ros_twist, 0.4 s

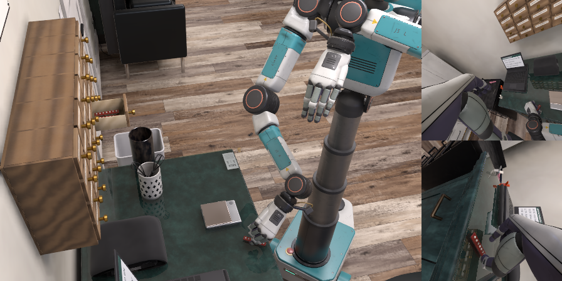R 549 -83 35, 12 -56 -82, 98 21 0, 15, tips 15 24 122, 15 71 123, 6 36 87, -9 31 79, -19 32 71. L 451 -3 537, 0 0 -100, -100 0 0, 93, tips 15 10 122, 21 -103 119, 4 -105 123, -13 -106 119, -28 -101 98. Camera 1315 233 1178, -63 -40 -67, -53 85 0

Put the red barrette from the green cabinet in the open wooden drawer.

right_twist: {linear: {x: 0.000, y: -0.002, z: -0.051}, angular: {x: 0.00, y: 0.00, z: 0.00}}
right_gripper: {position: 0.005}
right_thumb: {thumb_x: -0.001, thumb_y: 0.016, thumb_z: 0.001}
right_index: {index_x: 0.000, index_y: -0.021, index_z: 0.000}
right_middle: {middle_x: 0.000, middle_y: 0.000, middle_z: 0.000}
right_ring: {ring_x: 0.000, ring_y: 0.000, ring_z: 0.000}
right_little: {little_x: 0.000, little_y: 0.000, little_z: 0.000}
left_twist: {linear: {x: 0.000, y: 0.000, z: 0.000}, angular: {x: 0.00, y: 0.00, z: 0.00}}
left_gripper: {position: 0.093}
left_thumb: {thumb_x: 0.000, thumb_y: 0.000, thumb_z: 0.000}
left_index: {index_x: 0.000, index_y: 0.000, index_z: 0.000}
left_middle: {middle_x: 0.000, middle_y: 0.000, middle_z: 0.000}
left_ring: {ring_x: 0.000, ring_y: 0.000, ring_z: 0.000}
left_little: {little_x: 0.000, little_y: 0.000, little_z: 0.000}
